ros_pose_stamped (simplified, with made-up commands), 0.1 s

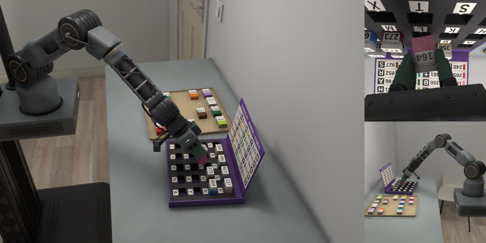R 594 -342 94, 57 -8 -81, -6 99 -14, 33. Base. Camera 383 -1138 804, 15 79 -59, 98 -18 2
pose: {position: {x: 0.5937, y: -0.3416, z: 0.0943}, orientation: {x: -0.047, y: 0.951, z: -0.057, w: 0.299}}
gripper: {position: 0.0333}
base: {forward: 0.0000, left: 0.0000, turn_left: 0.000}

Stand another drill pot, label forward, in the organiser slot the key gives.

pose: {position: {x: 0.5971, y: -0.3499, z: 0.0876}, orientation: {x: 0.014, y: 0.938, z: -0.035, w: 0.344}}
gripper: {position: 0.0293}
